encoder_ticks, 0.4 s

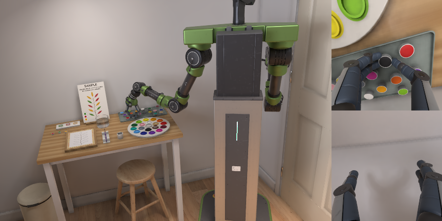R joints 0 15 138 0 -110 0, 618 -221 1156, 99 0 -13, 13 0 99, 126, tips 0 -75 146, 12 74 147, -12 74 147. L joints 63 22 85 -21 -73 -148, 307 749 822, 0 0 -100, -9 100 0, 21, tips 0 18 144, 12 -19 146, -12 -21 146. Torso joints 576. Base. Camera -1658 30 1746, 89 21 -40, 20 -98 -7
2050,2222,3618,2049,793,2049,126,0,-75,146,12,74,147,-12,74,147,2766,2295,3018,1811,1221,363,21,0,18,144,12,-19,146,-12,-21,146,576,0,0,2048

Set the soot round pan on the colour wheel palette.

2050,2221,3618,2050,793,2050,126,0,-75,146,12,74,147,-12,74,147,2769,2295,3057,1817,1185,347,6,0,9,141,12,-11,143,-12,-11,143,576,0,0,2048
